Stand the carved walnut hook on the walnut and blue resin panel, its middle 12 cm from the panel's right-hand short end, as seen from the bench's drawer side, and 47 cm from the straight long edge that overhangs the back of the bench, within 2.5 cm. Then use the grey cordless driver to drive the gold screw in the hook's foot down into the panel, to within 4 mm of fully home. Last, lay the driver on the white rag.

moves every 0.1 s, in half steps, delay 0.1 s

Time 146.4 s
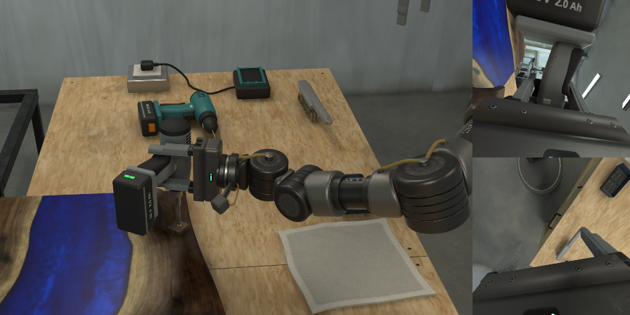C532 R607630620500600500436500423110e674550642 L462659503401499513502400505058e577640453

L504458501503502499500
L514440497503500495500
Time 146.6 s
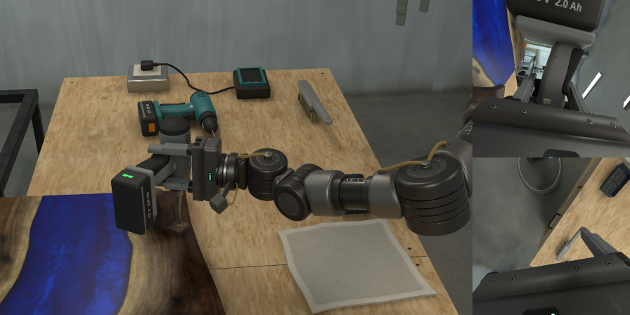C532 R607630620500600500436500423110e674550642 L462659503401500515501400504058e578640453

L529436496502502489500
L560464483502502475500
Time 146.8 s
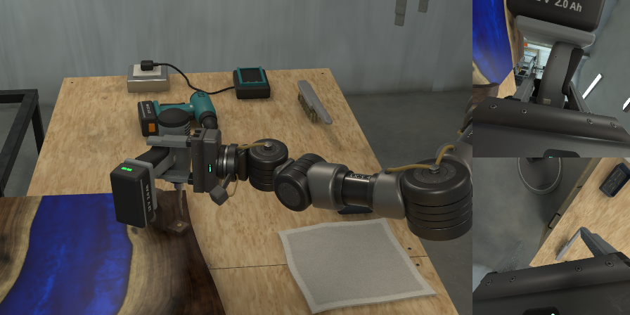C532 R606630620500600500436500423110e674550642 L463654503401503515497400503058e580641451

L587498474500502461500
L608526469497500450500
